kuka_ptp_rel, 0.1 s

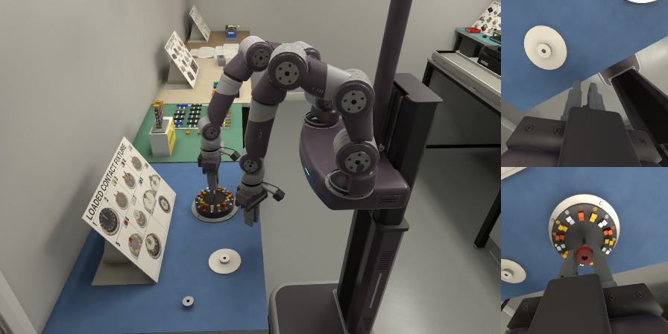R joints -17 36 30 86 0 28 25, 452 -68 110, -1 0 -100, -15 -99 0, 28. L joints -11 12 45 112 -1 10 -32, 328 140 122, 1 0 -100, -68 -73 -1, 14. Torso joints 831. Base. Camera 374 963 877, -4 -83 -56, -100 5 0

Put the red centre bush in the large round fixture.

R: PTP_REL {A1 0.02, A2 0.18, A3 0.03, A4 -0.11, A5 0.01, A6 -0.10, A7 -0.03}
R: GRIP(0.0)
L: GRIP(13.5)
